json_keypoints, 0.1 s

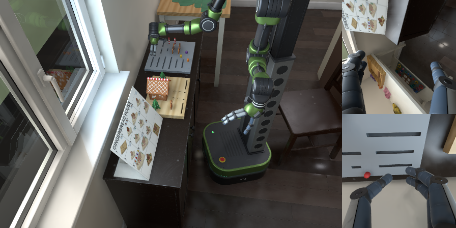R 539 -434 911, 16 0 -99, 25 97 4, 26, tips 0 -22 145, 12 21 146, -12 21 147. L 249 449 1091, 68 10 -73, -74 8 -67, 126, tips 0 75 145, 12 -74 147, -12 -74 147. Base. Camera 632 1220 2161, -7 -65 -76, -98 17 -5
{"right": {"points": [519.8, -433.6, 1029.3, 533.4, -456.0, 909.9, 544.8, -411.5, 911.8], "thumb": [0.0, -21.9, 144.9], "index": [11.5, 21.2, 146.4], "middle": [-11.5, 21.2, 146.6]}, "left": {"points": [168.0, 437.0, 1178.8, 195.4, 454.7, 1042.2, 303.0, 442.3, 1140.3], "thumb": [0.0, 75.1, 145.5], "index": [11.5, -74.1, 146.5], "middle": [-11.5, -74.1, 146.5]}, "base": [0.0, 0.0, 0.000]}

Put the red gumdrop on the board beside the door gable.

{"right": {"points": [524.2, -509.8, 1009.8, 547.5, -531.1, 891.8, 546.2, -485.1, 892.2], "index": [11.5, 21.3, 146.3], "middle": [-11.5, 21.2, 146.5]}, "left": {"points": [168.7, 437.1, 1178.7, 196.1, 454.9, 1042.0, 303.7, 442.5, 1140.1], "thumb": [0.0, 75.2, 145.4]}}
